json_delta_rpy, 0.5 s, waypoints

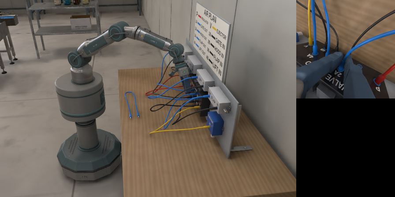R 730 -401 907, 27 -31 -91, -9 93 -34, 10. Base. Camera 488 -1783 1663, 1 87 -50, 100 -1 -1

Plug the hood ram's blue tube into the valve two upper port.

{"arm": {"position": {"x": -2.0, "y": 5.2, "z": 7.5}, "rotation": {"roll": 0.1, "pitch": 0.1, "yaw": 0.5}, "grip": 0.22}, "base": {"forward": 0.6, "left": 0.0, "turn_left": 0.2}}
